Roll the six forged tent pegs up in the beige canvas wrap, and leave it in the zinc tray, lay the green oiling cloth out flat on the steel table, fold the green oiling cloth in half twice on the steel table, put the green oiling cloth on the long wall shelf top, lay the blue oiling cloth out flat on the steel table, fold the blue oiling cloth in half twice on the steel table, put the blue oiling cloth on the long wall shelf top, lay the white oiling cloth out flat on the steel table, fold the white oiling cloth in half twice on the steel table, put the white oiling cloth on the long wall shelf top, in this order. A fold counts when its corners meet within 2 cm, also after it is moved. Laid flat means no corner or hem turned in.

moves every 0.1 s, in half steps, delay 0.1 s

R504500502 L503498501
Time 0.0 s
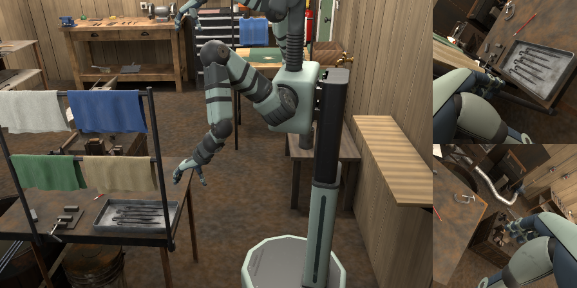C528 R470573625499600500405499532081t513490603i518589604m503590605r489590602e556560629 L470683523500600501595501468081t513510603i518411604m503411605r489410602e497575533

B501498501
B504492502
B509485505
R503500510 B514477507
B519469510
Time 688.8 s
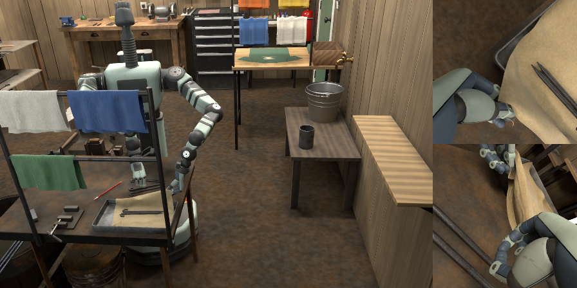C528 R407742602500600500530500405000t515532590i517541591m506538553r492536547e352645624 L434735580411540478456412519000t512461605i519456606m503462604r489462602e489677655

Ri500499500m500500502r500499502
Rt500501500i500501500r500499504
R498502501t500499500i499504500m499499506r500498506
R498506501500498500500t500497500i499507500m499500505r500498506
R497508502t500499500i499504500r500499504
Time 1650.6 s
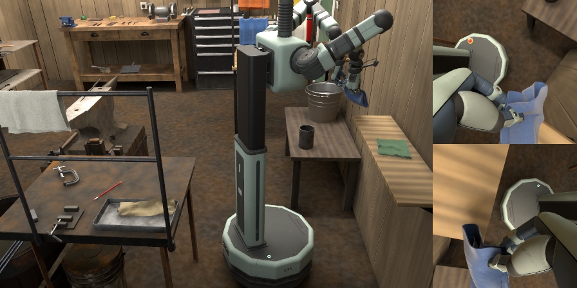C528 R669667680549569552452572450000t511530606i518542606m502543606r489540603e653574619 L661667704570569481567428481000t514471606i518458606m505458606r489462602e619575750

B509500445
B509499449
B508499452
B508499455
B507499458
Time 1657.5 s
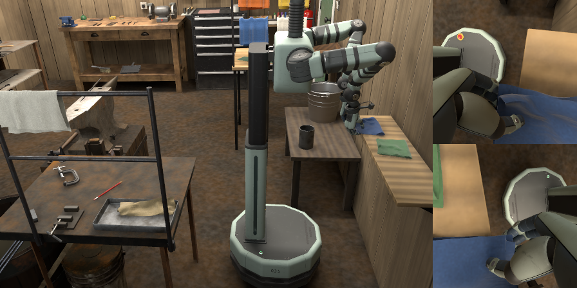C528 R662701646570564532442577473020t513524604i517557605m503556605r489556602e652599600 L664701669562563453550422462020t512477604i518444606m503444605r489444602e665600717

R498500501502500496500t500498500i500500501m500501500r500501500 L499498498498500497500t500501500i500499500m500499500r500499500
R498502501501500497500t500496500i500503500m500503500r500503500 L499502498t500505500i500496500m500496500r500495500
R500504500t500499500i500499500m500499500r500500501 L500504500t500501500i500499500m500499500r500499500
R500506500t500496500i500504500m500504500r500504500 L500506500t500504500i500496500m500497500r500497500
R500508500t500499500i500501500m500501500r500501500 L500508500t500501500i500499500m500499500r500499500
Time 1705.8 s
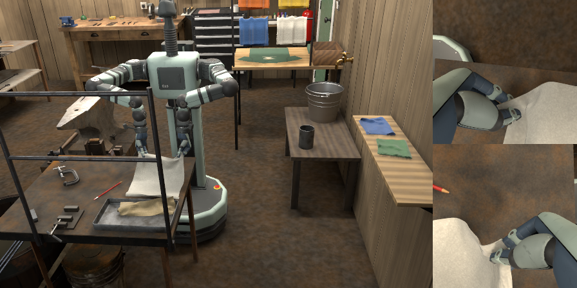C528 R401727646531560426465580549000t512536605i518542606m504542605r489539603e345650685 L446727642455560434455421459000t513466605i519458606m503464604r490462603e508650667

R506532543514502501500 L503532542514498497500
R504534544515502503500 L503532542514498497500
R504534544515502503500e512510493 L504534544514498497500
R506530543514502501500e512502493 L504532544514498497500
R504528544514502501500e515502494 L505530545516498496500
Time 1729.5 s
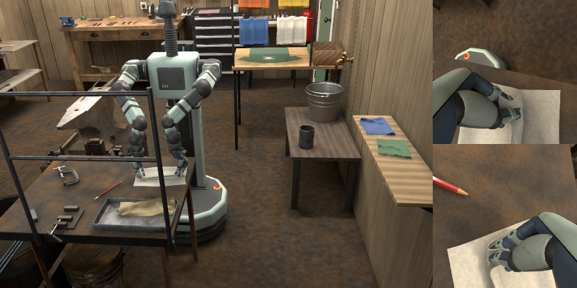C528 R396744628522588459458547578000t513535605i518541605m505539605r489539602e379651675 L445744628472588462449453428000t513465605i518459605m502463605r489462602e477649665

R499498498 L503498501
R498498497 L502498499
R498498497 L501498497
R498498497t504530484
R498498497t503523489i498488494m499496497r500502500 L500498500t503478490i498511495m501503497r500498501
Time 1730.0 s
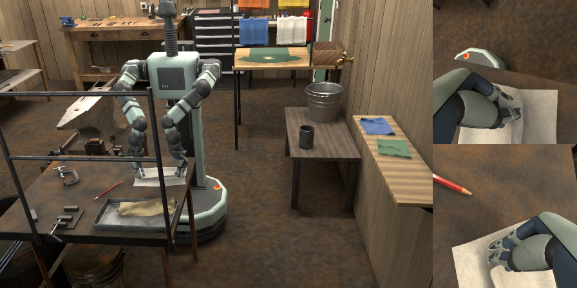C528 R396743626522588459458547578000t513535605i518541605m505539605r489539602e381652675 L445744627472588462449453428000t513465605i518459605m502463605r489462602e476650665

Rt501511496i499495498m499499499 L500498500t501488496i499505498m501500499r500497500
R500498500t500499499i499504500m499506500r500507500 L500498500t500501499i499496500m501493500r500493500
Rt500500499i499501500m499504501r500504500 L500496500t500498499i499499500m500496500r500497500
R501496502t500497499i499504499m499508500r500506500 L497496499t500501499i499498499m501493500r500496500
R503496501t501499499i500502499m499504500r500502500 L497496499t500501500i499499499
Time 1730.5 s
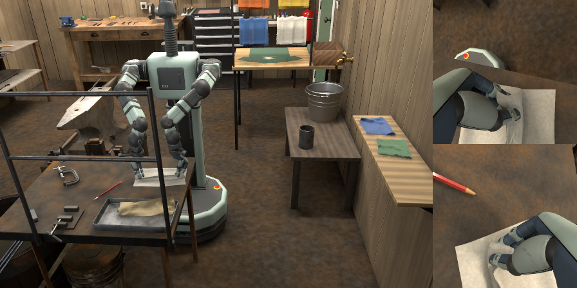C528 R396743625522589459458546578000t512533604i517545606m503544605r489545602e382652675 L444743626472588462449453428000t512466604i518455606m503457605r489457602e475650665

R503494501t501496500i500505499m499506500r500504500 L497496499t501505500i499495499m501492500r500494500
R503496501t501497500i500503500m500502500 L498496501t501503500i499497499m500497500r500497500
R502496499t500495500i500505500m500504500r500506500 L498496501t501505500i500495500m500496500r500495500
R503496501t500497500i500502500m501502500r500503500 L497496499t500503500i501498501m500499500
R503496501t500495500i500505500m500505500r500506500 L497496499t500505500i501495501m500496500r500494500
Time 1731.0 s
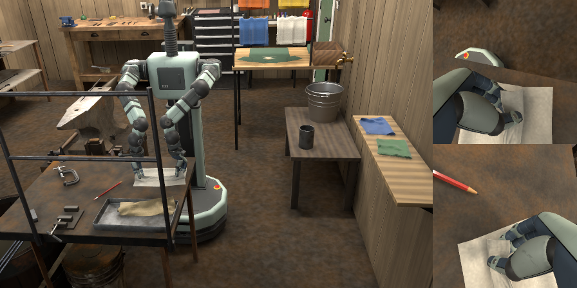C528 R397743624522589459458546578010t513528604i517551605m503551605r489551602e383652675 L444743625472588462449453428009t513471604i517450605m504450605r489450602e474650665

R502496499t500497500i500502500m500503500r500503500 L497496499t500502500i500498500m500498500r500497500
R502496499t500495500i500505500m500505500r500505500 L497496499t500505500i500495500m500495500r500495500
R502496499t500498500i500502500m500502500r500502500 L497496499t500502500i500499500m500498500r500499500
R503496501t500495500i500505500m500505500r500505500 L500496500t500505500i500496500m500496500r500496500
R501496502t500497500i500503500m500502500r500502500 L500496500t500502500i500498500m500498500r500498500
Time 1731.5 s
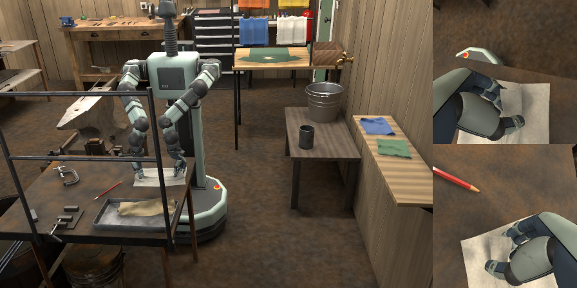C528 R398742623522589459458547578021t512523604i517556605m503556605r489557602e386653676 L443742624472588462449453428019t513476604i518445605m504445605r489445602e472650666

R501496502t500495500i500505500m500505500r500505500 Lt500505500i500495500m500495500r500495500
Rt500496500i500504500m500504500 Lt500506500i500494500m500494500r500494500
L499498503t500505500
Lr500498500
hold
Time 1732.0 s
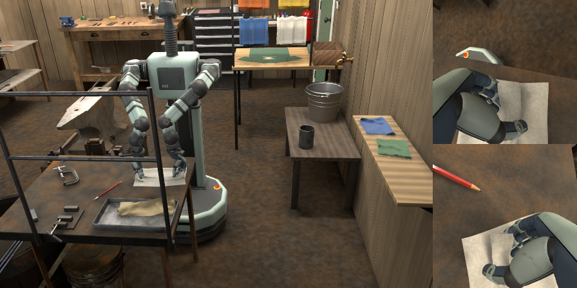C528 R398742623522589459458547578032t512518604i517561605m503562605r489562602e386653676 L443742624472588462449453428033t512483604i518438605m504438605r489438602e472650666

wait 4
R499498507 L502498503
L503498505
hold
L500498504
hold
hold
R498496504499500498500 L501498502
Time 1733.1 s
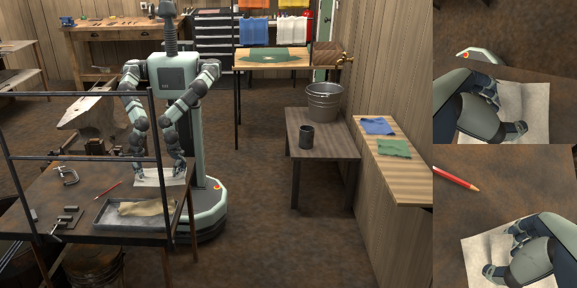C528 R398742623522589459458547578032t512518604i517561605m503562605r489562602e385652676 L443742624472588462449453428033t512483604i518438605m504438605r489438602e472650666

R498496504498502497500 L503496501498498501500
R498494501495504496500 L502494499498496504500
R497492499494506494500 L503492498495494507500
R496492498493506492500 L502492496493494508500
R495492496493506492500 L502492496494494510500
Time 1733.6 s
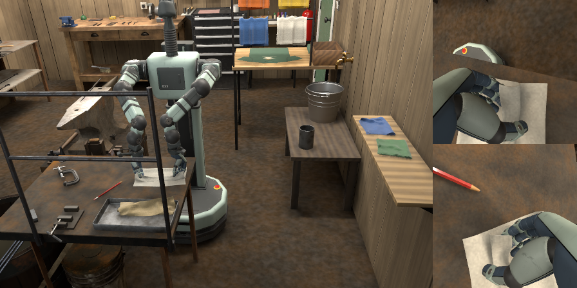C528 R397741622524586455462551577032t512518604i517561605m503562605r489562602e381651675 L443741623471586459453449428033t512483604i518438605m504438605r489438602e475649665

R495492496493506492500 L502492495494494510500
R499492494491506492500 L503492494493494508500
R499492494492504493500 L502494492492496507500
R498492492491502496500 L502494492491498505500
R500494491491500496500 L502494492491500505500
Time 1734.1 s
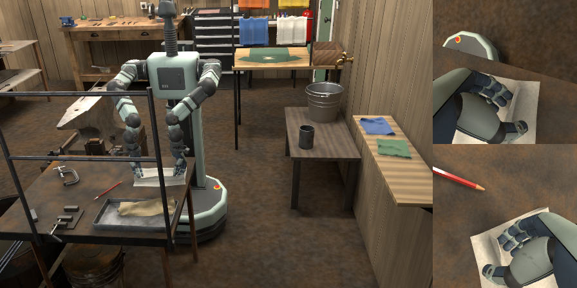C528 R397739619528580447469559574032t512518604i517561605m503562605r489562602e373649676 L443739620466580451461441430033t512483604i518438605m504438605r489438602e484647664

R498496492491500496500 L501496490491500505500
R498498492494500497500 L501498490493500504500
R499500489494500497500 L500498491493500504500
R499500489494500497500 L501500493493500504500
R499500489494500497500 L502500492493500504500
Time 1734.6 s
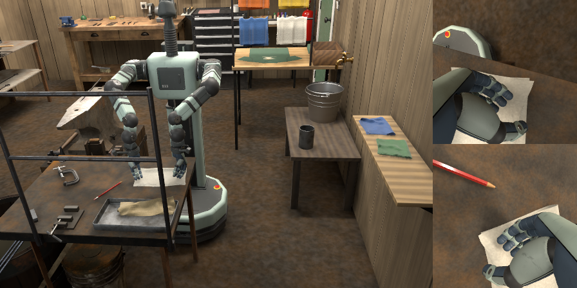C528 R396738616530576442471565570032t512518604i517561605m503562605r489562602e370649676 L443738617463575446463435434033t512483604i518438605m504438605r489438602e487647664

R500500491494500497500 L501500493495500503500
R499500494495500498500 L502502495497500502500
R498500497 L501502497497500502500
R499500498497500499500
R500500500
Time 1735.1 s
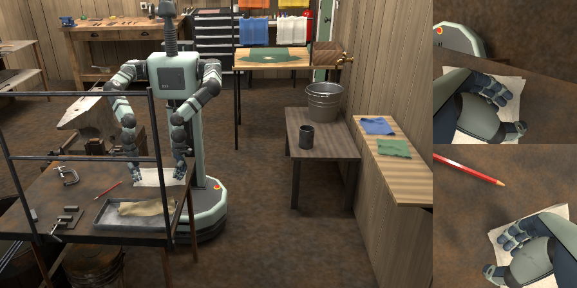C528 R396739614531573440472568568032t512518604i517561605m503562605r489562602e369650676 L443739615461573443465432436033t512483604i518438605m504438605r489438602e488648664

hold
hold
hold
R500492504t500499500i500501500m500501500r500501500 L500492504t500501500r500499500
R502482508t500497500i500502500m500502500r500503500 L501482506t500502500i500498500m500498500r500498500
R501468513t500496500i500503500m500503500r500504500 L502468512t500503500i500497500m500497500r500497500
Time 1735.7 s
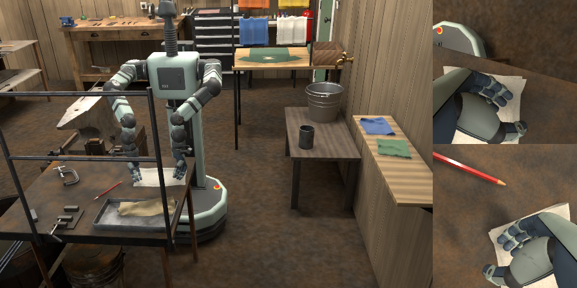C528 R396737614532573439472568567033t512517604i517562605m503563605r489563602e368649677 L443737615461573443465432436034t512484604i518438605m504437605r489437602e489647664

R502458520t500498500m500502500r500502500 L502458520t500502500i500498500m500498500r500498500
R503456530t500495500i500505500m500504500r500504500 L500456528500502500500t500504500i500496500m500496500r500496500
R508458542503500501500t500498500i500502500m500502500r500501500 L500458537502504499500t500502500i500499500m500499500r500498500
R512462550505500502500t500495500i500504500m500504500r500504500 L496464546503504498500t500505500i500496500m500496500r500496500
R516466557t501498500i500501500m500502500r500502500 L493466552503504498500t500502500i500499500m500499500r500499500
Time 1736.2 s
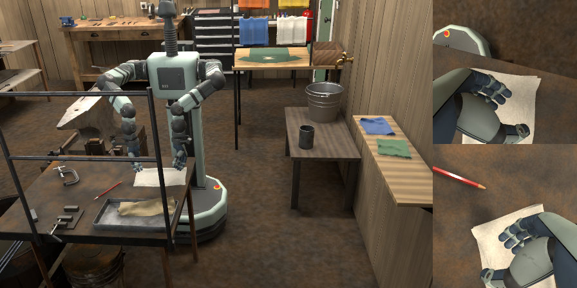C528 R398728621531573440472568568042t512512604i517567605m503567605r489567602e362642678 L444728622461573444463432437041t512487604i518434605m504434605r489433602e493641665

R520472564504500502500t501496500i500504500m500504500r500505500 L491470558503504498500t500504500i500496500m500496500r500496500
R521474569504500502500t500499500i500501500m500501500r500501500 L491476560503504498500t500501500i500499500m500499500r500499500
R521482569505500502500t500496500i500504500m500504500r500504500 L489482561505504497500t501504500i500496500m500496500r500496500
R520490567505498502500t500499500i500501500m500501500r500501500 L491490560505504497500t501501500i500499500m500499500r500499500
R519496565t500496500i500504500m500504500r500504500 L492496560503504498500t500504500i500496500m500496500r500496500
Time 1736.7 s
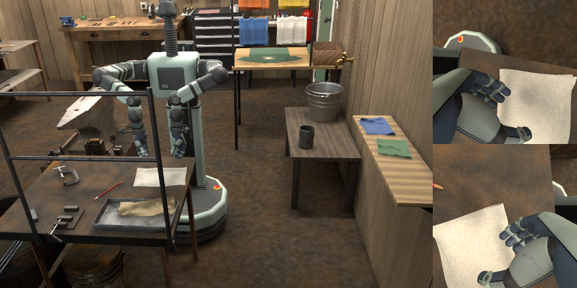C528 R403721640530576443471564571051t513508604i518571605m503571605r489572602e356635681 L441722639460576449459436435050t513492604i518429605m503429605r489429602e497634666

R518500564504500502500t500499500i500501500m500501500r500501500e494504501 L494500559503504498500t500501500i500499500m500499500r500499500
R518504564504500502500t500496500i500504500m500504500r500503500e497510499 L494504559503504498500t500504500i500496500m500496500r500496500e499508498
R518506564504500502500t500499500i500501500m500501500r500500499 L494506559503504498500t500501500i500499500m500499500r500499500e496512498
R515510558503500501500t500496500i500504500m500504500r500504500 L496510553503504498500t500504500i500496500m500496500r500496500
R512510550503500501500t500499500i500500501m501500500r500501500 L495510544t500501500i500499500m500499500r500499500
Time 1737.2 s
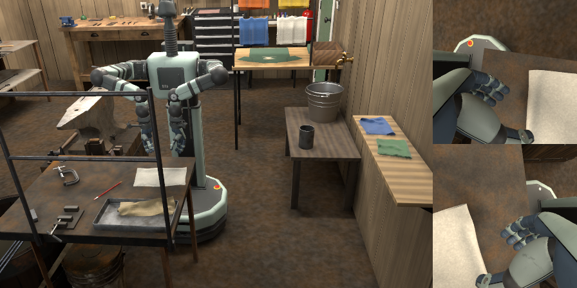C528 R408723656529578445470562572058t513504604i518575605m503575605r489575602e354636682 L440723654460579453455438435057t513495604i518426605m503426605r489425602e497635666

R509508536503500501500t500496500i500503500m500503500r500504500 L495508532502502499500t500505500i500496500m500496500r500496500
R506506522t500494500i500506500m500506500r500506500 L497506523t500507500i500493500m500493500r500493500
R503502510t500491500i500509500m500509500r500509500 Lt500510500i500490500m500490500r500491500
R500500504t500492500i500508500m500508500r500507500 L500500504r500493500
hold
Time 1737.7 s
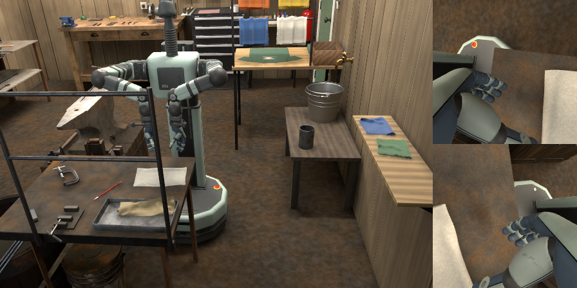C528 R409724661529579446469561573077t512495604i518585605m503584605r489584602e355637681 L439725659460579454454439435079t512506604i518414605m503415605r489416602e496636666

Ri500501500
hold
hold
R503500501
R502500499 L500500500
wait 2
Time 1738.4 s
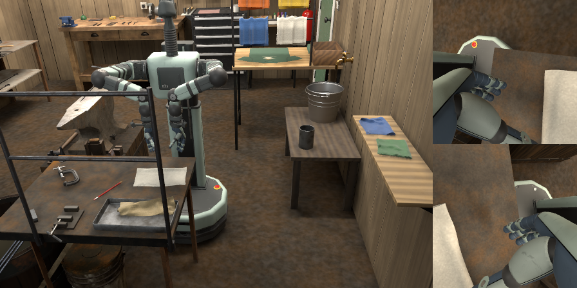C528 R410725661529579446470561573081t512493604i518586605m503586605r489585602e355637681 L439725659460579454455439435080t512507604i518414605m503414605r489414602e496636666

hold
L499498503 B500502498
B499509490
B499518479
B498528468
B498538458
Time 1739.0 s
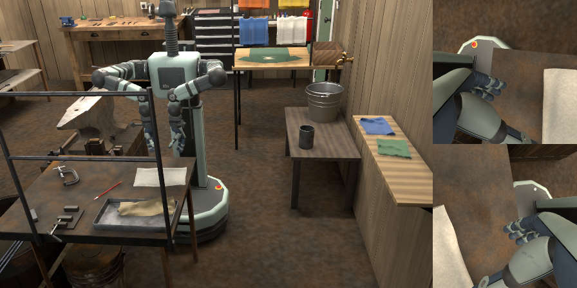C528 R409725661527579445472561574081t512493604i518586605m503586605r489585602e356637683 L439725659459579455452439436080t512507604i518414605m503414605r489414602e497636664

B498546449
B499552442
B499559434
B499563429
B498566425
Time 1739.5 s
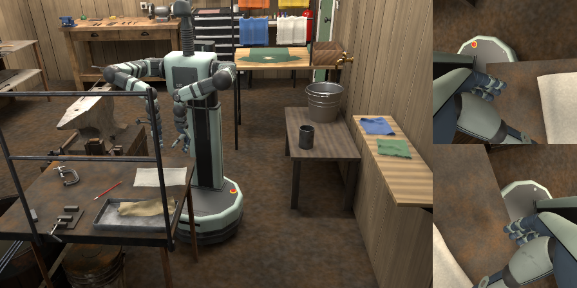C528 R416725665516579441487561578081t512493604i518586605m503586605r489585602e368637697 L444725657451579464441439447080t512507604i518414605m503414605r489414602e502636651

B499568424
B499568424
B499567424
B499564427
B499560432
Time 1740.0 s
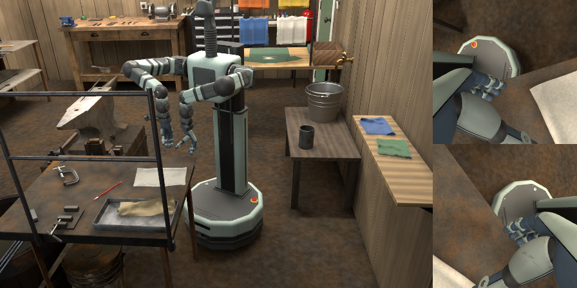C528 R427725669497579439511561578081t512493604i518586605m503586605r489585602e392637716 L451725653442579481428439467080t512507604i518414605m503414605r489414602e503636628

B499555438
B498548446
B498541454
B498532464
B499522474
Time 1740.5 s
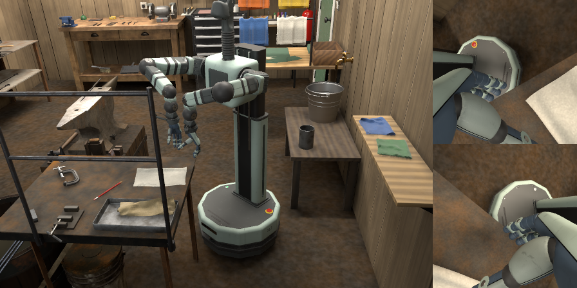C528 R434725670485579441526561575081t512493604i518586605m503586605r489585602e407637721 L454725649439579492423439482080t512507604i518414605m503414605r489414602e501636616

B499513485
B500506494
B500506494
B500514486
B500524475
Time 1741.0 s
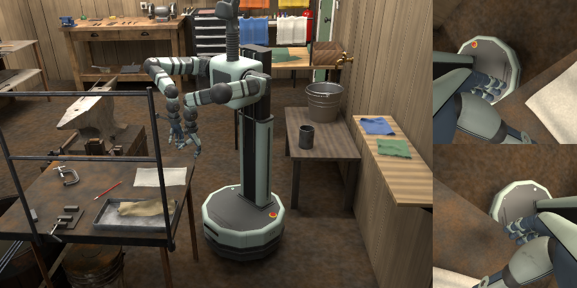C528 R435725670482579442531561573081t512493604i518586605m503586605r489585602e413637723 L454725648439579496422439487080t512507604i518414605m503414605r489414602e500636611

B500533467
B501541459
B502549452
B502555445
B502559441
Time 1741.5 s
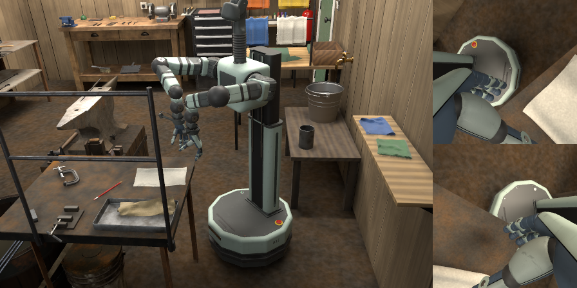C528 R440724667474579444540561568081t512493604i518586605m503586605r489585602e424637722 L457724643439579504421439497080t512507604i518414605m503414605r489414602e497636601

B503563436
B504566433
B504568430
B504568431
B503568432
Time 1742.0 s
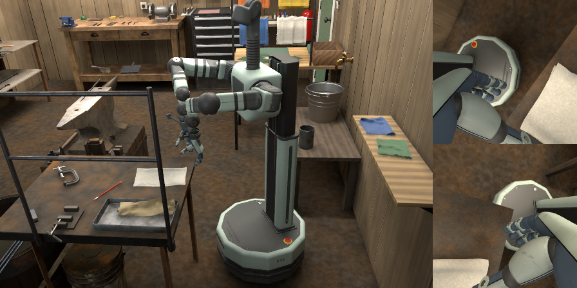C528 R448725660462579452555561557081t512493604i518586605m503586605r489585602e445637718 L458725633442579518422439516080t512507604i518414605m503414605r489414602e487636583

B503566433
B503563435
B503560439
B502555445
B502549451
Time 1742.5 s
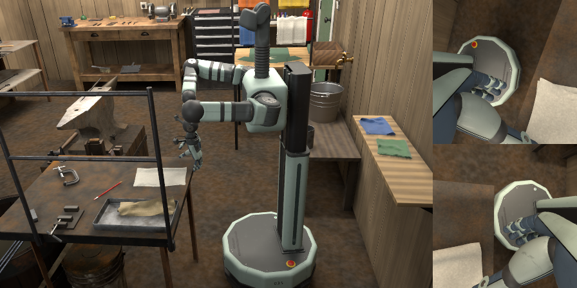C528 R454725650451579464568561541081t512493604i518586605m503586605r489585602e468637706 L457725621449579533429439536080t512507604i518414605m503414605r489414602e470636565

B501541459
B501533466
B500525474
B500516483
B500508492
